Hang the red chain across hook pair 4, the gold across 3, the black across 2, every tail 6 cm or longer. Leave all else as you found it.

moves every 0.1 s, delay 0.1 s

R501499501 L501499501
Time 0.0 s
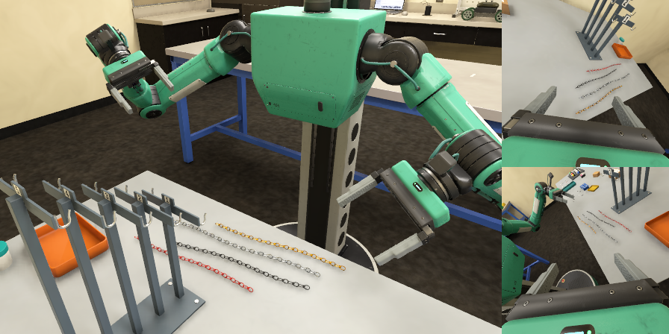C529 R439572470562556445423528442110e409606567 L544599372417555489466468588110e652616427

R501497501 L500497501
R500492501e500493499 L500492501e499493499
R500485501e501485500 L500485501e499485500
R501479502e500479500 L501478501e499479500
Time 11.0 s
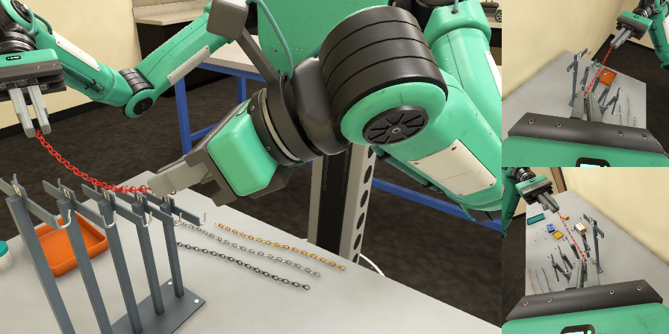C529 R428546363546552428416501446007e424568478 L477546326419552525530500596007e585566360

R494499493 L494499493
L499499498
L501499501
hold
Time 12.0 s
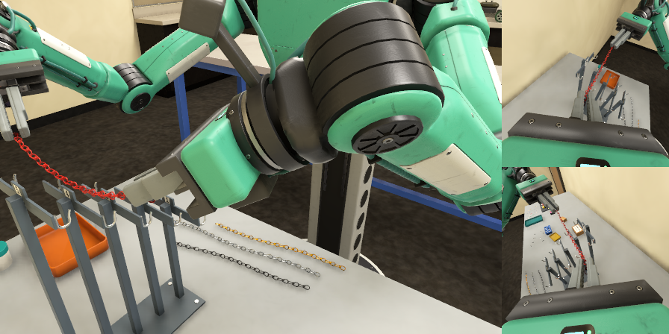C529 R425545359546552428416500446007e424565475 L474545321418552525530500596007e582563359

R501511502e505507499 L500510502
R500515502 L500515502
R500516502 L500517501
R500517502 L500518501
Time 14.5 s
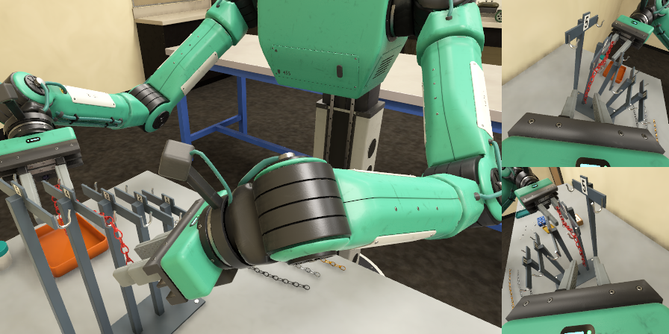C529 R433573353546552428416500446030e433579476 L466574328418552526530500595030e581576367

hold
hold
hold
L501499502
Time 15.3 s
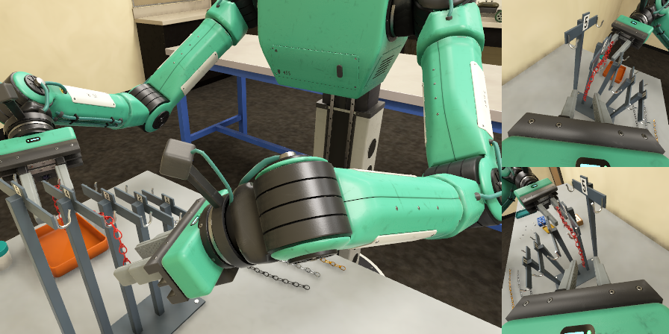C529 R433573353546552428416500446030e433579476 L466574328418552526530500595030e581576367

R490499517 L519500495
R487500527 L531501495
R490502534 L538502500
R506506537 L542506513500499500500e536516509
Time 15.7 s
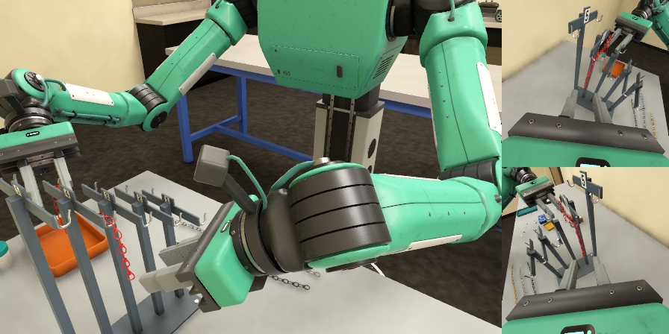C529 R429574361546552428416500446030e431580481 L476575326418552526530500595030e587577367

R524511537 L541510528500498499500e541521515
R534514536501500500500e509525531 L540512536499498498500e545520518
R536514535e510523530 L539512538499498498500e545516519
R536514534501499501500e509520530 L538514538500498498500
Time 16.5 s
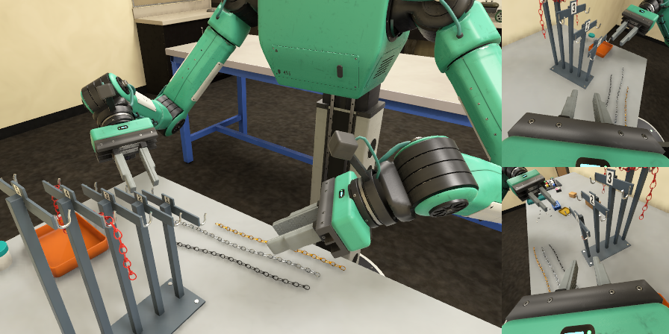C529 R455586391545555429416500446030e436597510 L510585353420556519524500597030e627590382

R539514532502499501500e513512527 L537517537500499498500
R538517531e514512526 L537520536500498498500
R537520529502500500500e516512526 L536522536500498498500
R533527526e518512527 L534527534500498498500
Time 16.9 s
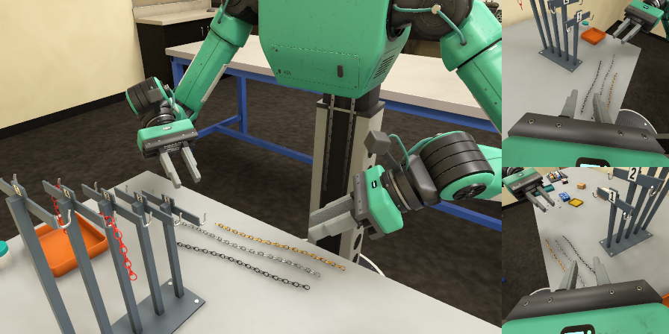C529 R472593404544557431416500446030e442603523 L526593368421558517521500598030e647589395

R527534521501499501500e519511527 L531531531500498498500
R518539515501499501500 L523535524499498497500
R510538509501500501500 L515537516
R504533504501500501500 L507532508500499498500
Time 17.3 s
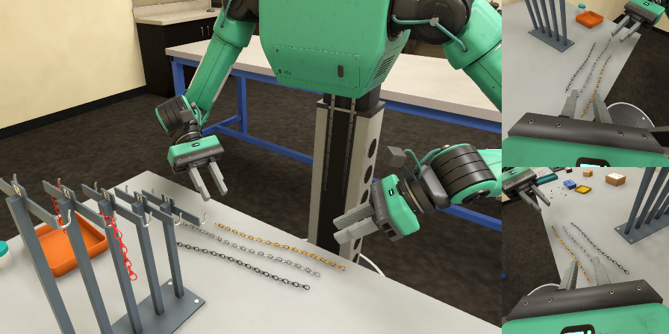C529 R482607411544558432416500445030e450608534 L538607380422561514518500598030e663587410

R501524502 L502524503
R500512501 L500513501
hold
hold
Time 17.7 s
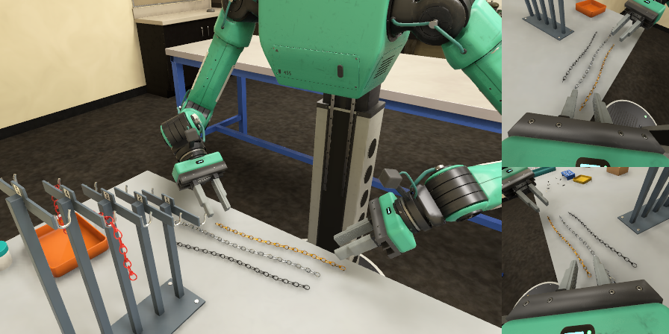C529 R483616412544559432416500445030e453609538 L539616381423562513517500599030e664589415

hold
hold
hold
R500498501
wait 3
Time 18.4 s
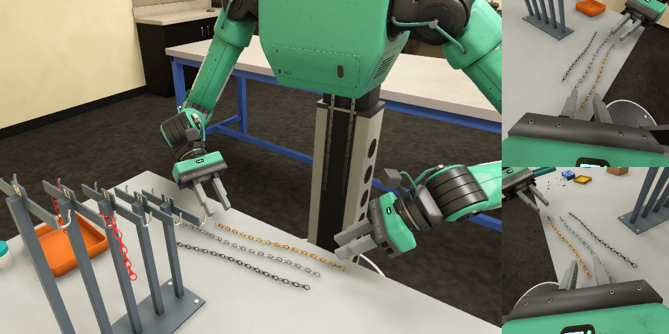C529 R483616412544559432416500445030e453609538 L539616381423562513517500599030e664588415

R501507500 L500508501
R502515500 L501516502500499500500
R502518501 L501520502
R502517501 L500519502
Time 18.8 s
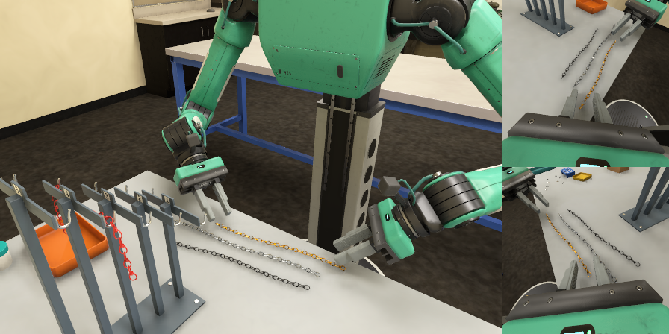C529 R483620411544559432416500445030e454609538 L539620381423562513516500599030e664589417

R501513501 L500516501
R500509501501500500500 L500510501
R500504501 L500505501
R500501501
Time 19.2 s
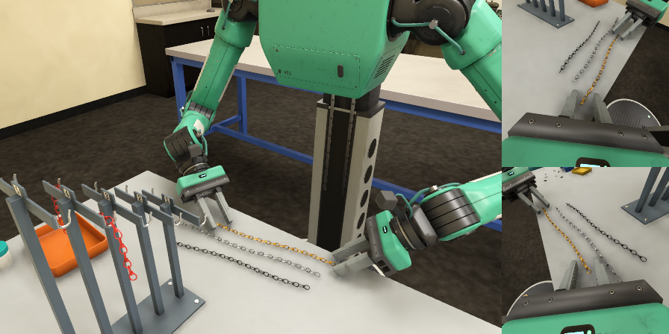C529 R484625411544559433416500445030e455610539 L539626381423562513516500599030e663591419

hold
hold
R500500501500500500470 L500500501499500500470
L500499501
hold
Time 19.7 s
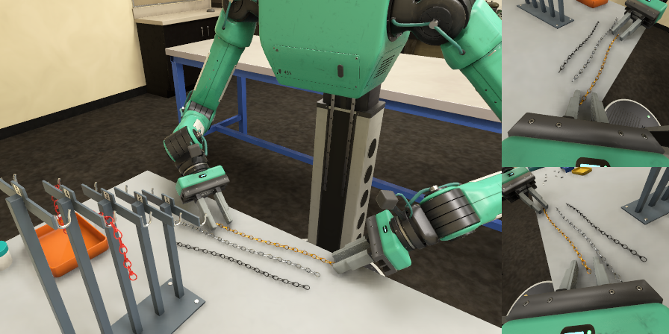C529 R484625411544559433416500445018e455610539 L539626382422562513516500599010e663591419

hold
hold
hold
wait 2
R497491500 L497491500
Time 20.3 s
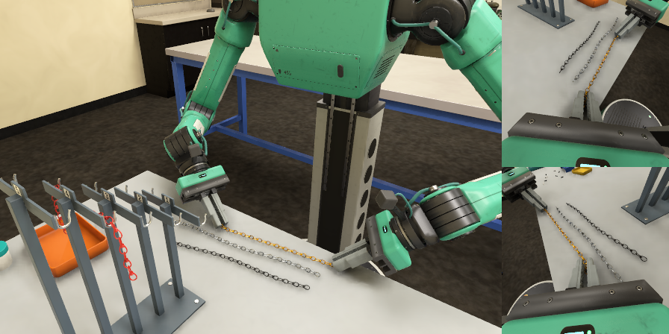C529 R484625411544559433416500445007e455610539 L539626381422562512516500599007e663591419

R494482499 L493482499500501500500
R492472499499500500500 L487472498
R490466499e491496492 L483465497501501501500e486503482
R488459500499500499500 L481458495501502502500e482503477
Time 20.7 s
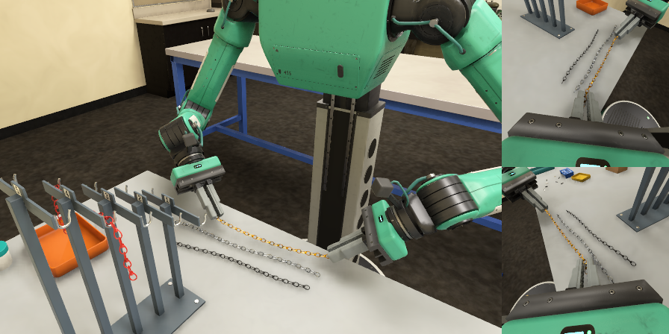C529 R481616411544559432416500445007e452609538 L535618380422562513517500599007e661591415

R486455501 L480454493500502502500e479502472
R485455501499500499500 L478453490500502501500
R484456498 L477454488500502501500
R482458494499500500500 L476456485500502502500
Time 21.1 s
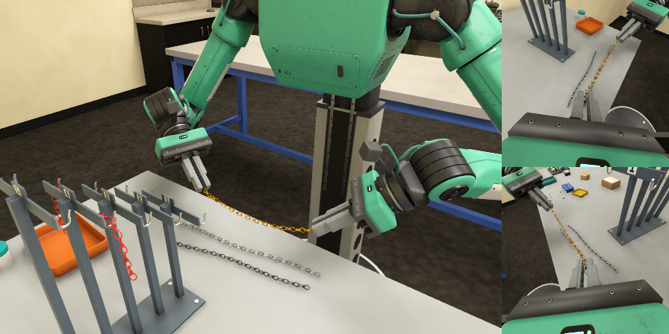C529 R475598411544558432416500446007e446605533 L526599376422560516520500598007e653592404

R480458490499500499500 L475458482501502502500
R478460484498500499500 L474460479501502502500
R475462479 L473461477500502502500
R473466475499500499500 L473464474500501502500e458494471
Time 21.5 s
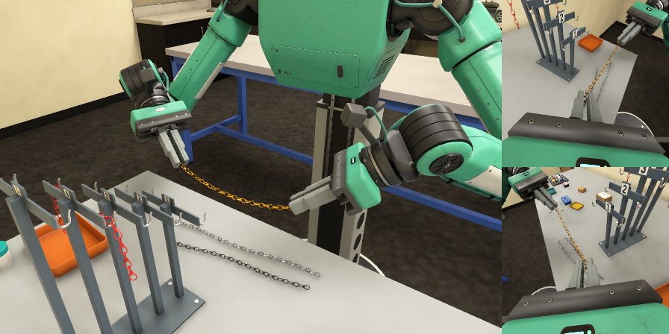C529 R467583406545557431416500446007e437600524 L516583369421558519523499597007e638590388

R472468472 L472467472500501502500e457493473
R472470470 L472470471500502502500e458489473
R472470469498501500500 L472471469500502502500e458486474
R471471468 L472471468e458484477
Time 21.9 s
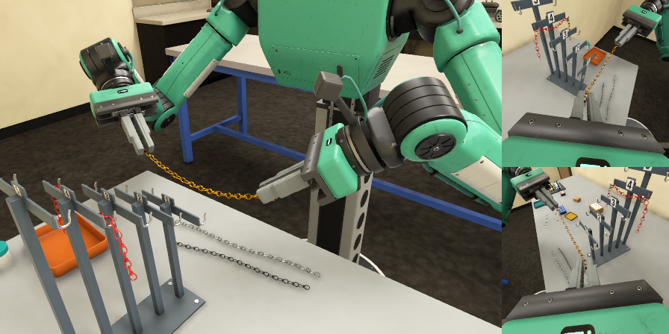C529 R453568392546556431416501445007e430592508 L502568355420556522526499597007e621586376

R471472469498500499500 L472471469500501502500
R473474470e495478466 L473473471500502502500
R475477472e496479468 L475477472
R478482475499501500500e497481473 L478481475499501501500
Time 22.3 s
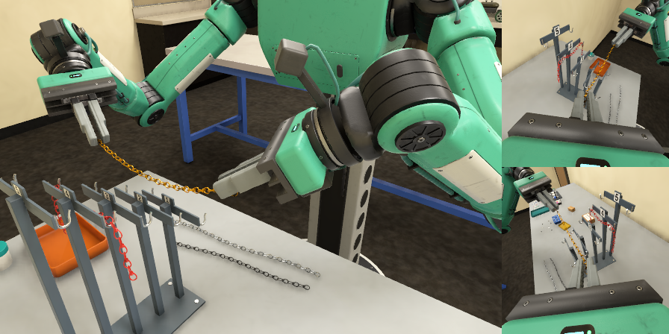C529 R441557378546554429416500445007e426582494 L490557341420554524529499596007e603579367

R481486479e498483478 L481486478
R485492483e500487482 L486491483500500501500
R490496488 L490496488500500501500
R495498494 L495499493
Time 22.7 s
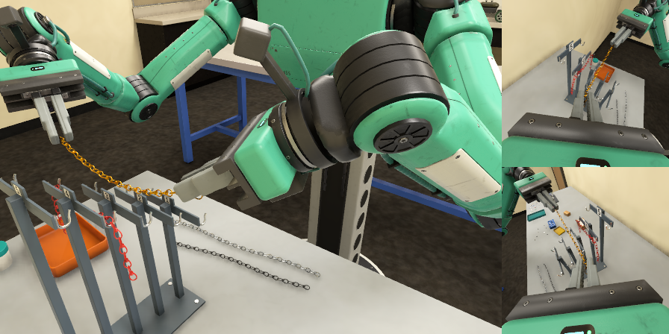C529 R433552369546553429416500446007e425575484 L482552332419553525530500596007e592572363

hold
R500499501
hold
hold
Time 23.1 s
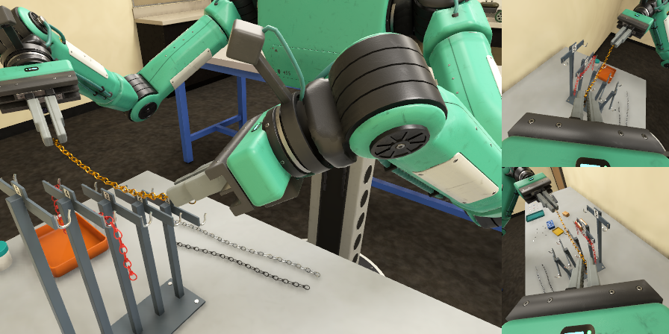C529 R432552368546553429416500446007e425574483 L481552331419553525529500596007e591571362

hold
R501504501 L500504502
R501510502 L500510502
R501515502 L500515501
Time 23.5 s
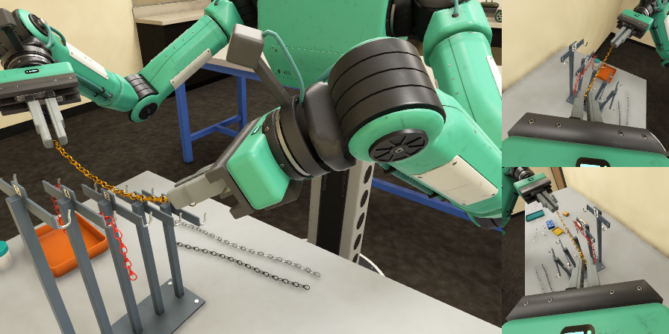C529 R432553368546553429416500446007e425574483 L481553331419553525530500596007e591572362

R501517502499500500500 L500517501
R500518501 L500518501
R500518501 L501518501500500501500
R501518501 L501518501
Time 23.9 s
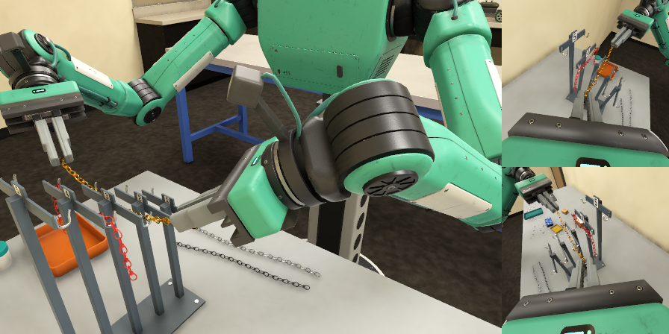C529 R432561368546553428416500446007e427578486 L481561331419553525530500596007e592575364

R502519501 L500520502
R505524499 L497523504
R508527496e512513499 L493527506e494514510
R512526492499500499500 L488527509500500501500
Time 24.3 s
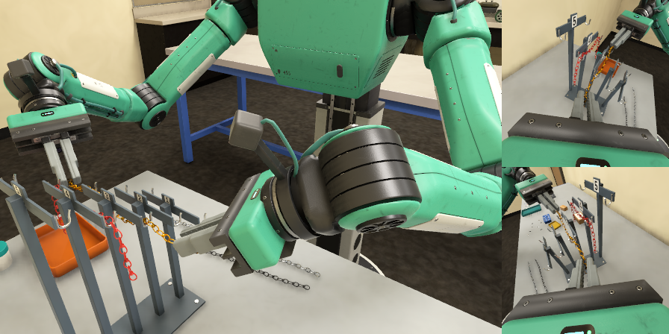C529 R433571367546553428416500446007e429582488 L480571332419552525530500596007e594579367

R516523489 L485524513
R516517490 L485516513
R513509493 L489510510500500500500
R507503496 L494504506
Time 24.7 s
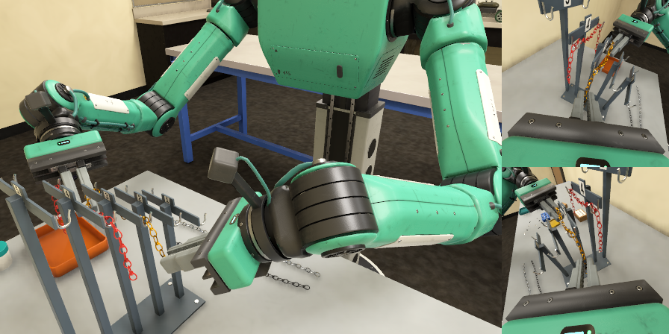C529 R439580363546551428416500446007e434587486 L474580336418552525530500595007e591584371

L498501503
hold
hold
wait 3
R501499501500500500523 L501498501500500500523
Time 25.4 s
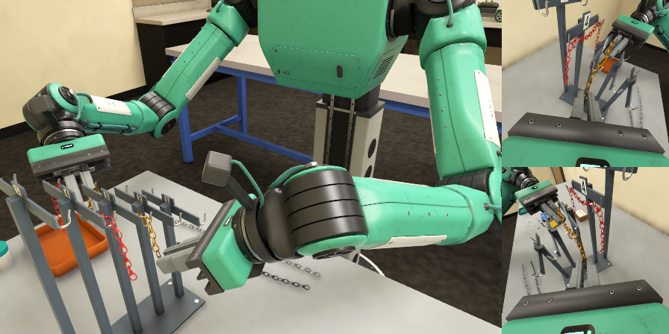C529 R440580362546551428416500446007e435587486 L473581337418552525530500595007e590585372

hold
hold
hold
R500499502
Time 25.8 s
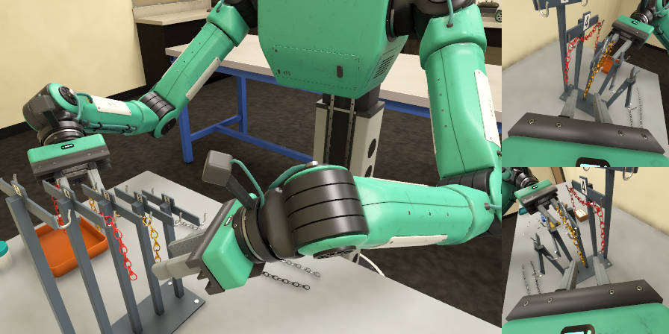C529 R440580362546551428416500446030e435587486 L473581337418552526530500595030e590585372

hold
hold
hold
hold
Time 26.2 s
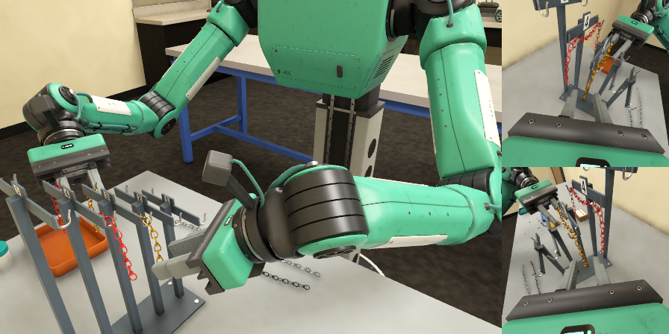C529 R440580362546551428416500446030e435587486 L473581337418552526530500595030e590585372

hold
R501499501
hold
hold
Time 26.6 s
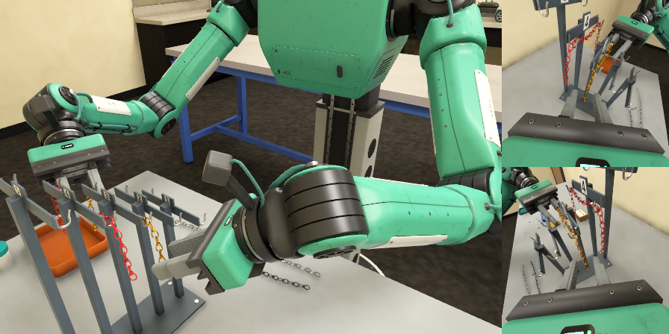C529 R440580362546551428416500446030e435587486 L473581337418552526530500595030e590585372

hold
R497499507 L508499498
R492499513 L517499495
R487500521 L528500495
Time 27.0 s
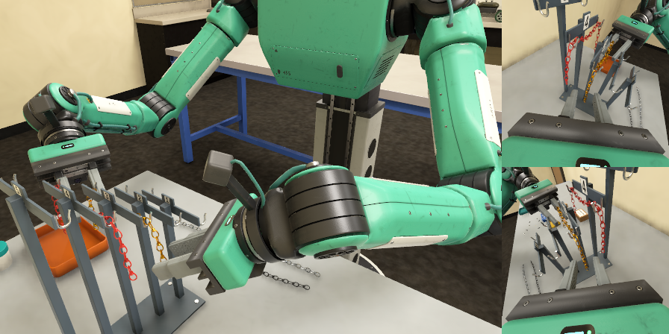C529 R440581363546552428416500446030e434588486 L474581336418552526530500595030e591585372

R488501527 L535502498
R498505530500499501500 L537506510500499499500
R513510531501497501500e503513524 L536510524500498498500e537514515
R524513529501497501500 L535512533499497498500e539515520
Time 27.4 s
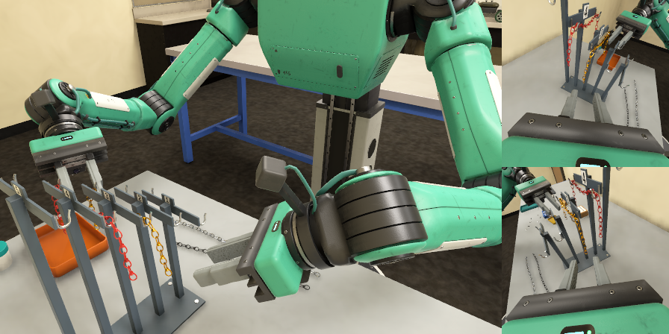C529 R436582373546552428416500446030e432590496 L488582336418552525529500596030e603587373

R528514526501497501500 L534513535499497498500e540512521
R528517524501497500500 L533513535500497498500e540509522
R527521523501497500500 L532515534500498498500e539507522
R525524521501497501500 L531518534500498498500e539506524
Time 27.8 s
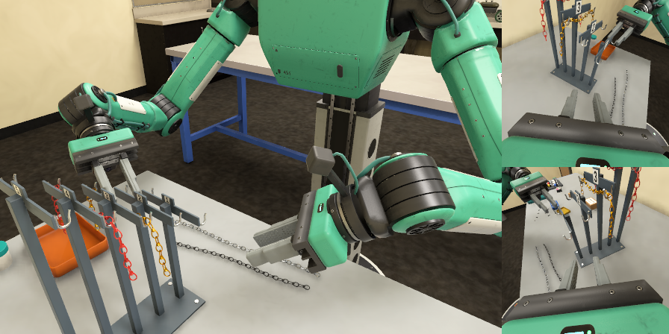C529 R447588384549554431418500442030e435596506 L503588350419555520524500597030e622592382

R523527519501497501500 L530522533500498498500e538505526
R521531517502497501500 L527527530500497498500e535504528
R518534515502497501500 L524533526500497498500e530504528
R514533512501497501500 L517536518499498498500e520505525
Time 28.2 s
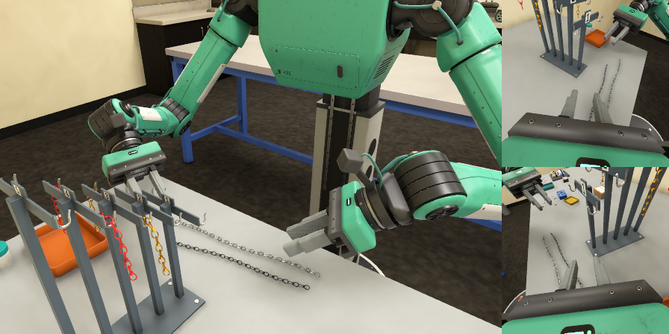C529 R457600392551556434421500439030e440602515 L516598364420557517520500598030e639594394

R511530509 L509536511499498498500
R507524506501498500500 L503530505
R505518505 L501522502500499499500
R503508503 L501512501
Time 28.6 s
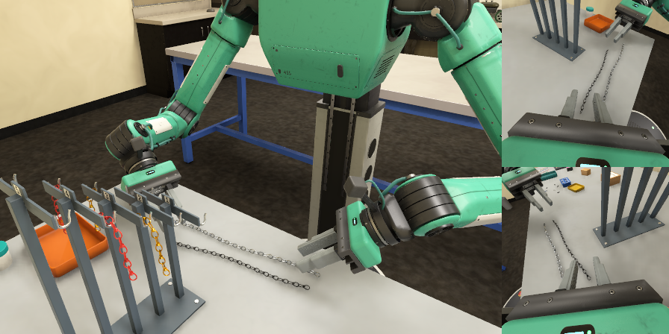C529 R462613396553557437423500436030e444605520 L520612369420559514517500599030e645596403

hold
hold
hold
hold
hold
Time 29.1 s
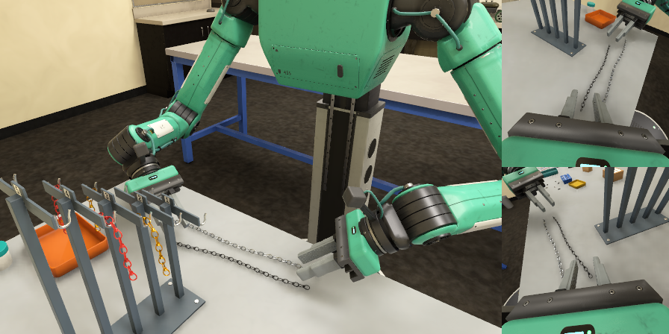C529 R463616397553557437423500436030e445605521 L521616369421560513517500599030e646597404

R501507501 L500508501
R501515501 L500516501
R502518501 L500520502
R501517501 L500519502
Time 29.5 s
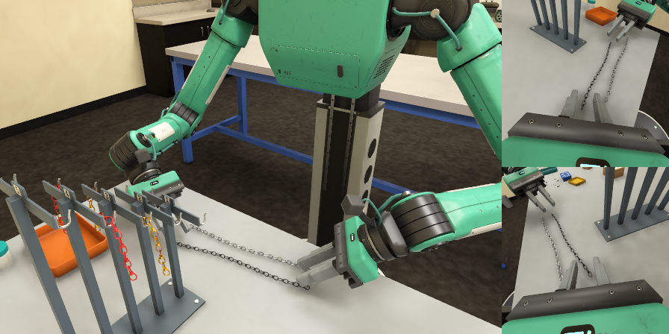C529 R463620396553557437423500436030e445606522 L521620369421560513517500599030e645598405

R501513501 L500516502
R500509501 L500511501
R500504501
hold
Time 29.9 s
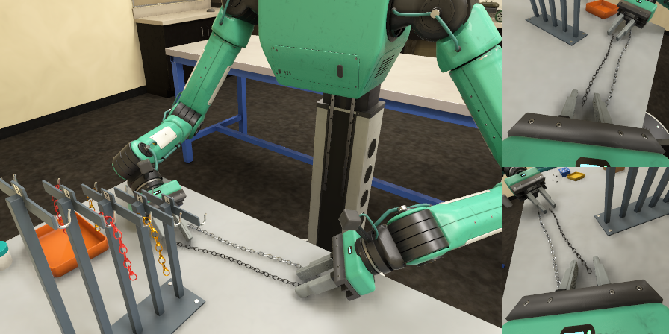C529 R463625396553557437423500436030e447607522 L520626369421559513517500599030e645599407

hold
R500500501500500501470 L500500501500500499470
L500499501
hold
hold
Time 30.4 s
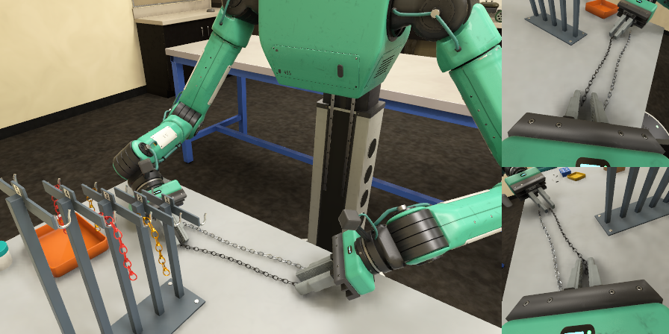C529 R463625397553557437424500436007e447607522 L520626369421560514517500599009e645599407

hold
hold
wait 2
R499491501500501500500 L499491500
R499482501 L497481500500500501500
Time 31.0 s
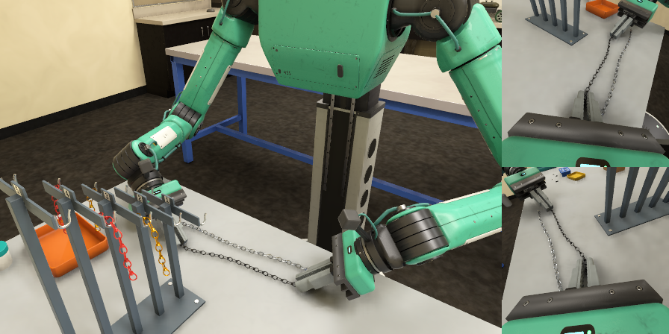C529 R463625397553557437423500436007e447607522 L520626369421560514517500599007e645599407

R499471502500501500500e495497497 L494470500500501501500e494498490
R499463503499502500500 L492462500500502501500e491497486
R499456506499502499500 L490455497500502501500e488494479
R498453508 L490452495500502501500e486492475
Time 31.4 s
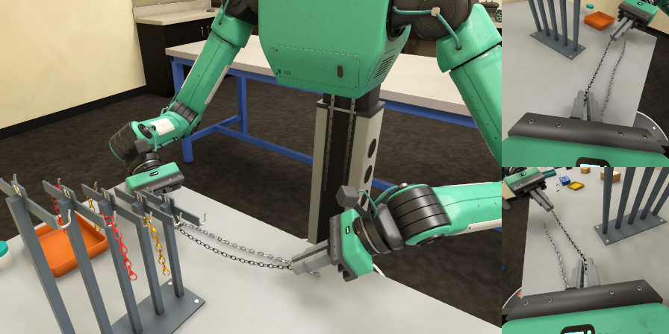C529 R463612397551557435422499438007e445605522 L517612368421559515518500598007e643598403

R497452509500502499500 L489450494500503501500e483492474
R498452507 L488450493500503501500
R496453504499502500500 L487451492501502501500
R493453500499502500500 L486452491501502501500
